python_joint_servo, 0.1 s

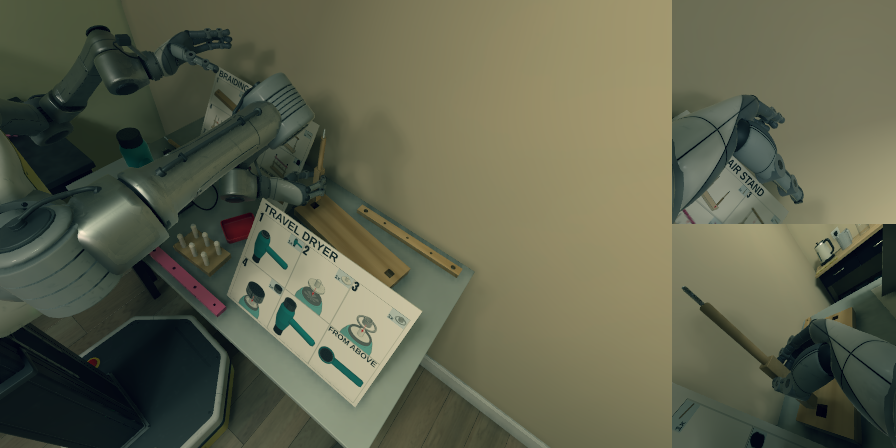R joints 96 16 -126 94 -138 101 54, 672 -132 162, 97 5 -24, 5 -100 -2, 17, tips 16 33 134, 25 67 135, 8 66 135, -11 46 60. L joints 22 42 -4 136 -164 51 -60, 604 155 430, 61 -79 3, -78 -61 -13, 104, tips 9 10 133, 25 -112 135, 7 -113 135, -11 -113 131. Torso joints 731. Base. Camera 121 -585 861, 52 34 -78, 66 -75 11
right.servo_j([1.684, 0.271, -2.204, 1.634, -2.416, 1.757, 0.936])
right.gripper.move(0.017)
right.move_thumb(0.016, 0.033, 0.134)
right.move_index(0.025, 0.067, 0.135)
right.move_middle(0.008, 0.066, 0.135)
right.move_ring(-0.011, 0.046, 0.060)
left.servo_j([0.379, 0.737, -0.069, 2.367, -2.861, 0.893, -1.052])
left.gripper.move(0.104)
left.move_thumb(0.009, 0.010, 0.133)
left.move_index(0.025, -0.112, 0.135)
left.move_middle(0.007, -0.113, 0.135)
left.move_ring(-0.011, -0.113, 0.131)
torso.move(0.731)
base.move(0.000, 0.000, 0.000)

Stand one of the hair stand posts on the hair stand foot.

right.servo_j([1.648, 0.247, -2.221, 1.603, -2.443, 1.758, 0.946])
right.gripper.move(0.002)
right.move_thumb(0.016, 0.054, 0.127)
right.move_index(0.024, 0.058, 0.132)
right.move_middle(0.006, 0.053, 0.129)
left.servo_j([0.378, 0.737, -0.069, 2.367, -2.861, 0.891, -1.052])
